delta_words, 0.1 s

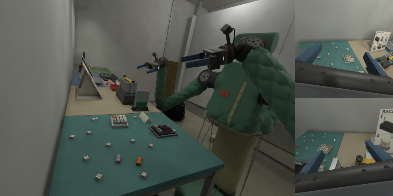R -18 95 1055, -73 35 -59, -66 -12 74, 110. L 147 -5 535, -93 34 12, 7 -14 99, 110. Base. Camera 391, 4 28 96, 99 -15 0

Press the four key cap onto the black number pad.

R left 2 down 1 near 2 tipaway 0 L left 34 down 47 near 6 tipright 7 close 40 B500500500
